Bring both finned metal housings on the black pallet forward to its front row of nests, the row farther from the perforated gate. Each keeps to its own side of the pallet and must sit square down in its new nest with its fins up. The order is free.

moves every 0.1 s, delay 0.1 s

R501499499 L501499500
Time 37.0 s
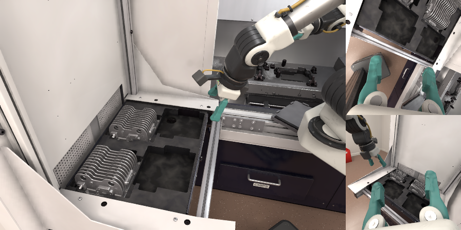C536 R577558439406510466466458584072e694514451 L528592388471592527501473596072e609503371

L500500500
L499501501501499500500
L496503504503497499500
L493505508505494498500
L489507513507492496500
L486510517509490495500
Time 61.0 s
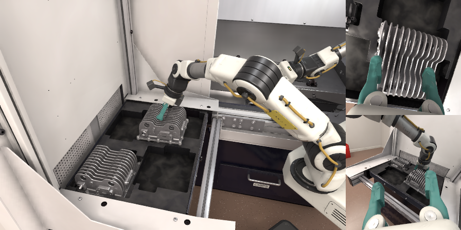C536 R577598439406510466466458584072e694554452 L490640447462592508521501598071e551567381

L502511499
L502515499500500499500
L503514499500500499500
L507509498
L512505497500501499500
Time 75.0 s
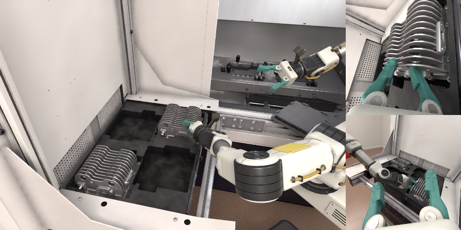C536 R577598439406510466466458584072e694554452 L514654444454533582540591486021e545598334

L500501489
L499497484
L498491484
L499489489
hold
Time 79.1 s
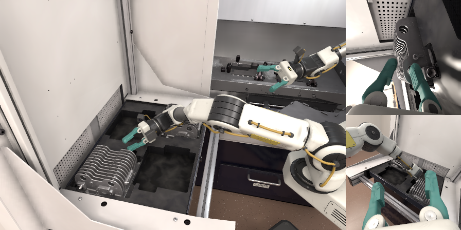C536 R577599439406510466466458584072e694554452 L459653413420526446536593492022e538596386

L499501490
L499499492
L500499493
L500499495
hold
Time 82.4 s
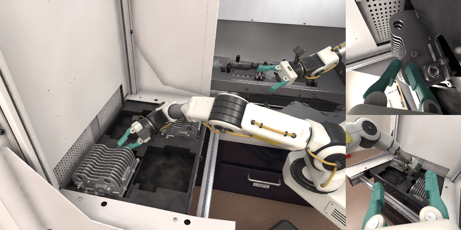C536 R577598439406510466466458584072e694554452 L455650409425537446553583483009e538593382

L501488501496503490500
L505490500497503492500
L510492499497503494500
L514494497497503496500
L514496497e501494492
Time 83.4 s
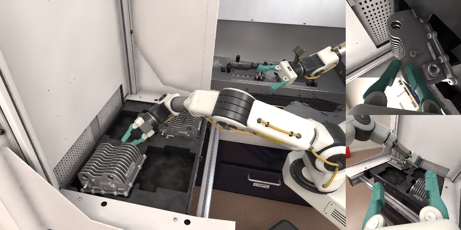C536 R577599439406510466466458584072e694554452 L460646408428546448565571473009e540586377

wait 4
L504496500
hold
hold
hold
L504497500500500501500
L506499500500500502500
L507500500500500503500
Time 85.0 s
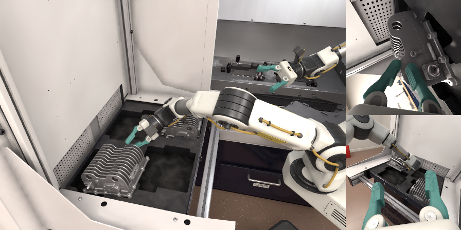C536 R577599439406510466466458584072e694554452 L463647407425542449559576474009e540585377

hold
hold
R502499499
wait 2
L506501505
L508500511501499499500
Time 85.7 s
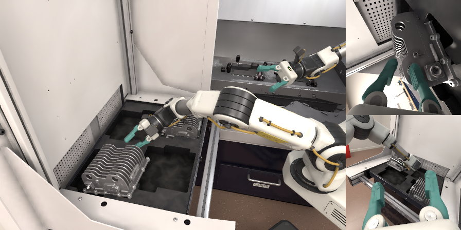C536 R577599439406510466466458584072e694554452 L463647408424540449558577474021e540585377

L508494512507496499500
L504487507513492499500
L501485502517489498500
R501499499 L499485499518489498500
L497487496518489498500
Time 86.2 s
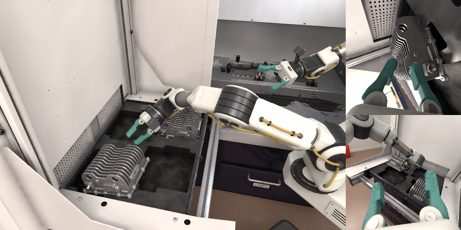C536 R577599439406510466466458584072e694554452 L465643411430551449561579495022e540584377

L496487494518490499500
L495489492518490499500
L494490491518489499500
L493492490518489498500
L492493488518489498500
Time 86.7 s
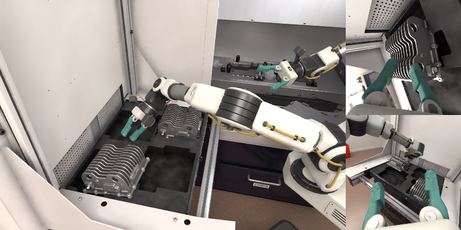C536 R577598439406510466466458584072e694554452 L462638408440567455561574530022e540582372

L491494487518490499500
L491495487518490499540
L491497486518489499540
L491498485518489499540
L490499485518489499540
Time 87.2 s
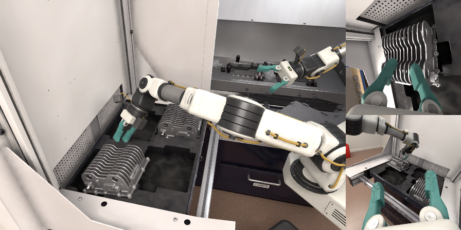C536 R577598439406510466466458584072e694554452 L457636402449580468554558561027e540583365

L491500486518490499535
L491502486518490499500
L491502486518490499500
L492504486517489499500e498513484
L493505488518489499500e498513484
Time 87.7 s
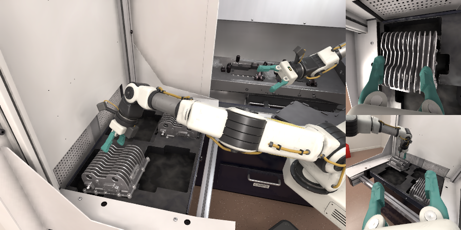C536 R577598439406510466466458584072e694554452 L452637395455588485541535584063e540586358

L494506489518490499500
L495507489518490499500
L497508491518490499500
L498509493517490499500
L499505496512493499500
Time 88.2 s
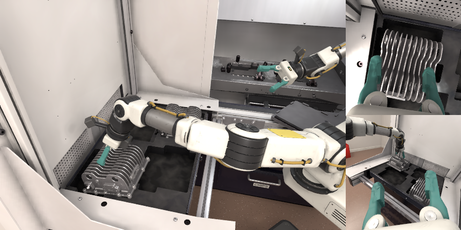C536 R577598439406510466466458584072e694554452 L449641390457590504525507597072e540592350

hold
hold
L502499500
hold
L492499503500500502500
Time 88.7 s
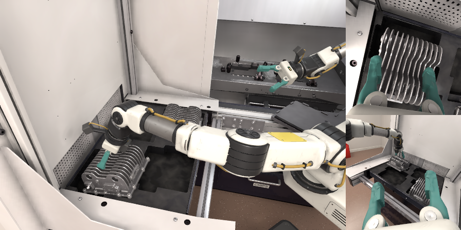C536 R577598439406510466466458584072e694554452 L449643390458590509521500598072e540594347

L475499509501500505500
L464500515501500508500
L462503516502501509500
L467505514502501510500
L474508510502500510500
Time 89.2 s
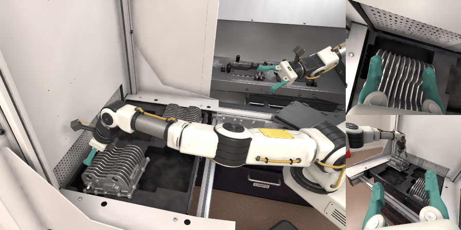C536 R577599439406510467466458584072e694554452 L435644395450586511522500598072e536600360

L480511507501500511500
L486514505502500511500
L492517503502500509500
L499518501
L505513499
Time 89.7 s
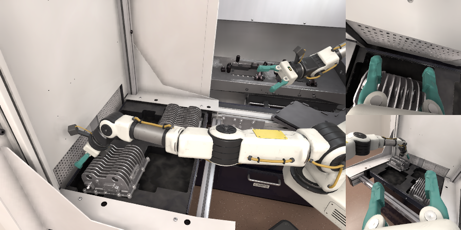C536 R577598439406510467466458584072e694554452 L427651397438577514522500598072e535607367

L511506497
R502499500 L516501496
L520500494
L522499493500501500500
L524499492
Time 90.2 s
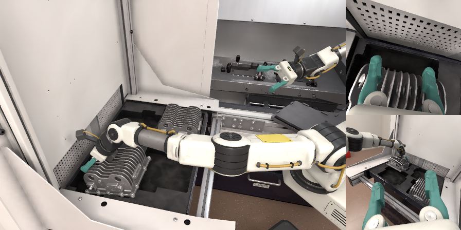C536 R577599439406510466466458584072e694554452 L432654396437576514522501598072e536604357

L524499492500501499500
L524500492
L523500492
L523501492500501499500
L522498492500501498500
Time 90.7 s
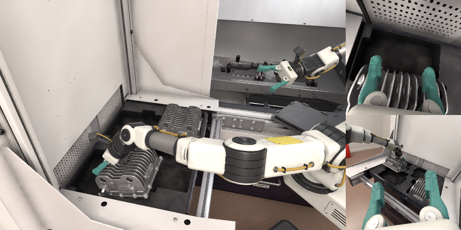C536 R577599439406510466466458584072e694554452 L442654393437576515524501597072e540597345

L519495492500501497500
L516491492500501497500
L514489492500500497500
L514489492499500496500
L513490492499500495500
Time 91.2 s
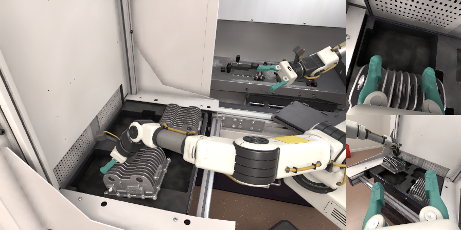C536 R577599439406510466466458584072e694554452 L450650392439578516526501597071e544592339

L514492492499500494500
R501499499 L516494491499499494500
L516493490498498493500
L513487491498498492500
L516482491498498490500
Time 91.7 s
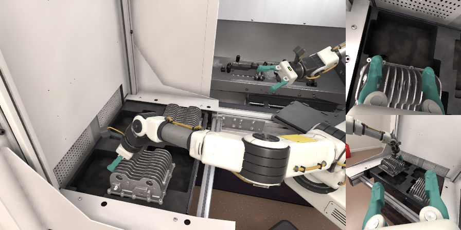C536 R577599439406510466466458584072e694554452 L456646391445582514526501597070e547588337

L525483491498498490500
L538488490497498490500
L549492488497498491500
L544496489498498492500e520487483
L526498493
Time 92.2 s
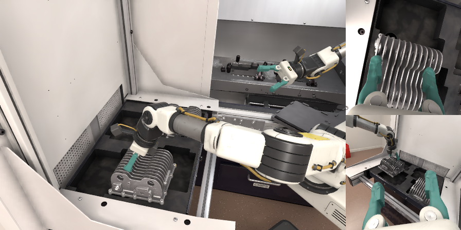C536 R577598439406510466466458584072e694554452 L473640385459591509522501597072e553581332

hold
hold
hold
hold
hold
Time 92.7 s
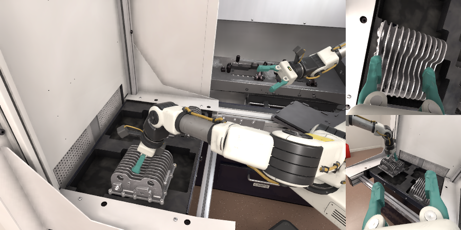C536 R577599439406510467466458584072e694554452 L476641384462592508522500598072e556580330

L502504499
L502511498500500499500
L502515497
L503514497500500499500
L507509498500501500500
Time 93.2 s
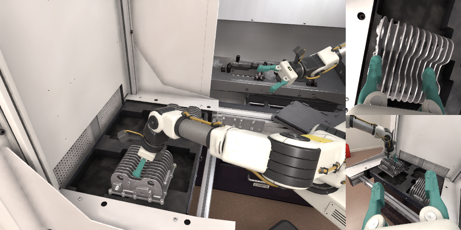C536 R577598439406510466466458584072e694554452 L476644383463593508522500598072e555581330

L513504498500502500500
L519501496500502500500
L525502494
L529503492500501499500
L530504491
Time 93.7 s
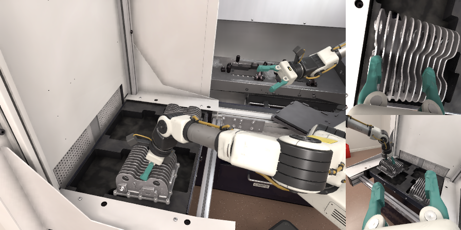C536 R577599439406510466466458584072e694554452 L484647382463592509524500597072e559580327

L524504492500502499500
L517504495500503499500
L511504496500504499500
L507504498500505499500
L506504498501505499500
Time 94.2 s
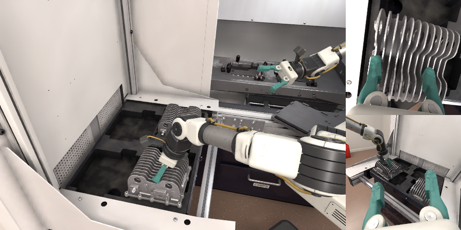C536 R577599439406510466466458584072e694554452 L492647380463592510528501596072e565577323

L506503498
L506502498501502498500
L505500499501501498500
L505499500501500498500
L506498501501499499500
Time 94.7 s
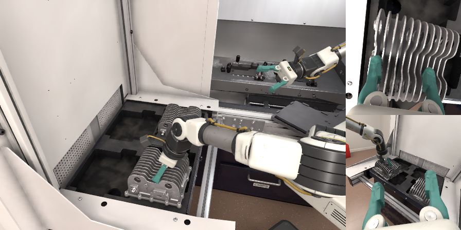C536 R577599439406510466466458584072e694554452 L492647380463592510530501596072e566577322

L506497502
L506497503
L506497503
L506497503
L505495504
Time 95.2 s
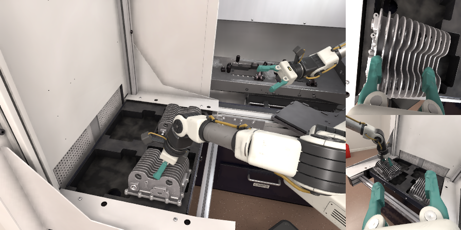C536 R577599439406510466466458584072e694554452 L492646383463592511530500595071e566576323

L504494504
hold
L502496500500498499500
hold
L501499500
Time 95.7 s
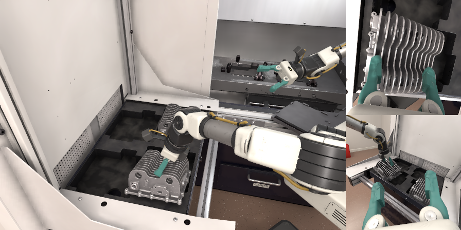C536 R577598439406510466466458584072e694554452 L493644384464593511529500596072e565576324

hold
L502499500
L502497500500501502500
L501490500499506507500
L500484499498511512500
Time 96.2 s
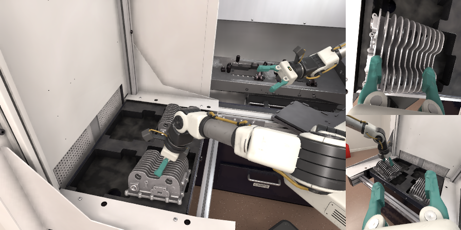C536 R577598439406510466466458584072e694554452 L493644384463592511530501595072e565576324

L500482498498513515500
L499483497498513516500e518498489
L499485497498512516500
L499487497498510515500e517494494
L500492498499506509500e515480508
